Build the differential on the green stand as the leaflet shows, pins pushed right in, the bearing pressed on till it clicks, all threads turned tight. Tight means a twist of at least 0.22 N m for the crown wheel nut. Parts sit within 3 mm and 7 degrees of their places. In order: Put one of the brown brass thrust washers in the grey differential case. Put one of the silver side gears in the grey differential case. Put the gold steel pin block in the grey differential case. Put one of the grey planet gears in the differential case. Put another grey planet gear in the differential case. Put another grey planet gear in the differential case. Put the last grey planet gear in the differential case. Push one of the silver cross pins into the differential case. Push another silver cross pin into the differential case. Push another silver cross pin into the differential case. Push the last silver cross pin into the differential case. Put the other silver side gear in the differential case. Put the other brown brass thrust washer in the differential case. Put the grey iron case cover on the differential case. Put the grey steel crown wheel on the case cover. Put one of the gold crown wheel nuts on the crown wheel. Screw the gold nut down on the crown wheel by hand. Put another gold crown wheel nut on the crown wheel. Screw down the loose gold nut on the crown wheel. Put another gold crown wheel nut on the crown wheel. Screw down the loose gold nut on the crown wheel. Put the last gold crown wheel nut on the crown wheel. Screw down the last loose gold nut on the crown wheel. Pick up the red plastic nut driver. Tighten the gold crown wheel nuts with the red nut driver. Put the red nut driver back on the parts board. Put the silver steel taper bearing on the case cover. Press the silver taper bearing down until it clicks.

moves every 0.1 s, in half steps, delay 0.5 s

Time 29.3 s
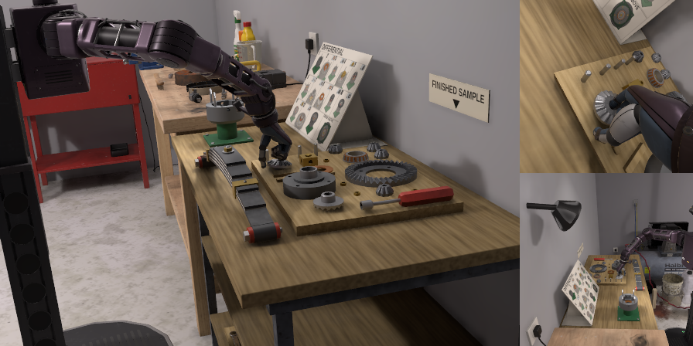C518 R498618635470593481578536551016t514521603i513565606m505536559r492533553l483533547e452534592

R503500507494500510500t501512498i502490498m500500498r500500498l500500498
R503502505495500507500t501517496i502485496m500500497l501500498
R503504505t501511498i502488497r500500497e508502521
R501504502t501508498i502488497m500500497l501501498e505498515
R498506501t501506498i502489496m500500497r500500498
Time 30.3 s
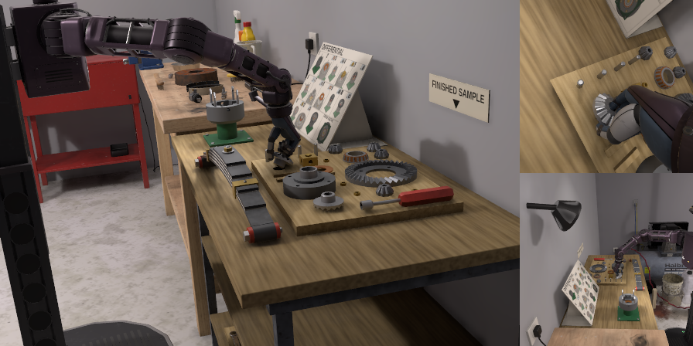C518 R502616637457586472572552547003t514529602i514553604m506536558r492533552l483534547e457534603

R495488498i502489496m500501498l500501498
R496474500t501512496i502488496
R495462503r500501499
R495456504i502487495l500501499
R495452507t501509497i502485495
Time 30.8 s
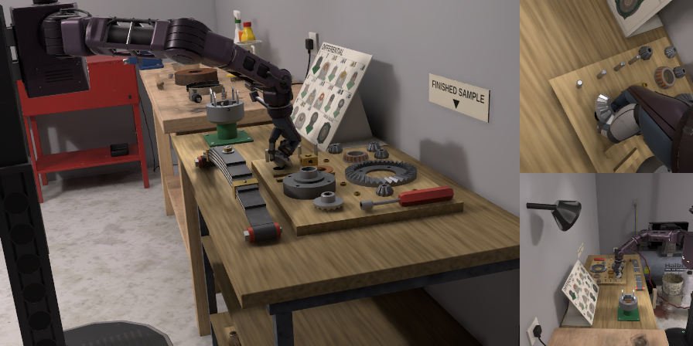C518 R502616637457585471571552547000t514532602i514549603m506537555r492533549l482533544e457534604

R495446509
R494430514501502497500r499501499
R491412522
R487398528501502497500e495450494
R484394536501504497500e493444499
